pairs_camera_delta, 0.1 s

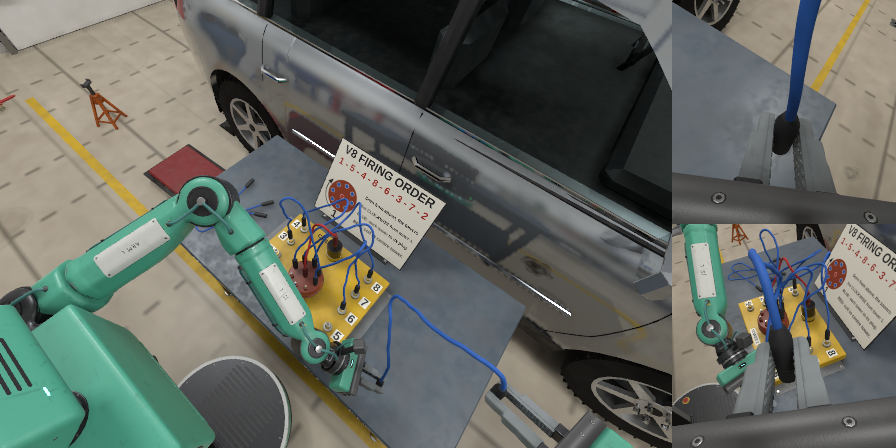R 228 238 419, -50 -41 76, 83 -48 29, 15. L 103 382 724, 77 57 29, -30 72 -63, 16. Base. Camera 1023, 6 -53 -85

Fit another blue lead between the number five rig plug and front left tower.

R: position x=-20 y=+5 z=+39 rotation rx=+1.1 ry=-1.8 rz=-0.6 grip=-15 | L: position x=-25 y=-27 z=-3 rotation rx=+1.1 ry=-0.7 rz=-0.1 grip=-16 | base forward=+0 left=+0 turn_left=+0.0
